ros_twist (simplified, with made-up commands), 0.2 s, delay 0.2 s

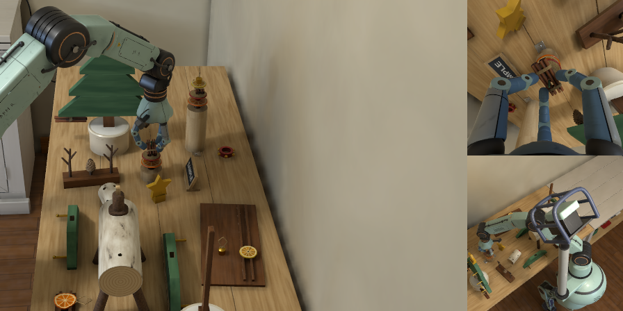R 432 390 108, 1 0 -100, -51 86 0, 28, tips 0 -21 145, 25 14 147, -16 7 144. Base. Camera 312 -1148 1147, 18 80 -57, 98 -16 8

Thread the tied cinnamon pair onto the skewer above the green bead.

twist: {linear: {x: 0.000, y: 0.000, z: 0.000}, angular: {x: 0.00, y: 0.00, z: 0.00}}
gripper: {position: 0.035}
thumb: {thumb_x: 0.000, thumb_y: -0.017, thumb_z: -0.001}
index: {index_x: 0.024, index_y: 0.012, index_z: 0.001}
middle: {middle_x: -0.025, middle_y: 0.010, middle_z: 0.000}
cmd_vel: {linear: {x: 0.000, y: 0.000}, angular: {z: 0.00}}
